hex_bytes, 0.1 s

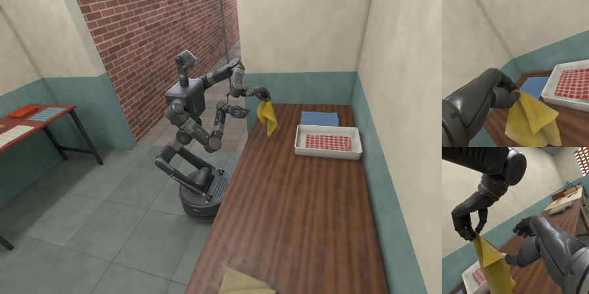R 76 745 1417, 94 18 -27, -18 -41 -89, 57, tips 15 11 124, 21 83 125, 4 83 125, -12 84 121, -28 86 109. L 205 683 1408, 52 85 6, -77 50 -39, 0, tips 17 -50 121, 18 -63 127, 2 -53 125, -13 -49 122, -28 -51 109. Base. Camera 986, -8 58 81, 99 13 0

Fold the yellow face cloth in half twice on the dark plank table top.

81F7B17F97CF7EE801637800800800800800800800800800800800800800800800800800800800800800FFF800800800800800800800800800800800800800800800800800800
